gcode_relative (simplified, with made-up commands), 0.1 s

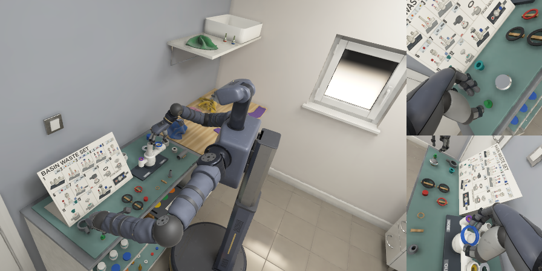R 464 -43 230, 0 0 -100, 58 81 0, 38, tips 15 20 124, 24 73 125, 6 73 125, -10 41 60, -22 40 55. L 443 473 86, 0 0 -100, -87 50 0, 27, tips 15 -26 124, 24 -67 125, 6 -68 125, -10 -40 66, -22 -39 59. Base. Camera -96 983 1131, 23 -79 -57, -92 -37 14

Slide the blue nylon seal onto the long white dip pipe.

T1 G91 G1 X19.2 Y-1.0 Z0.9 A0.0 B0.1 C-1.5 S23.5
T2 G91 G1 X0.0 Y0.0 Z0.0 A0.0 B0.0 C0.0 S26.5
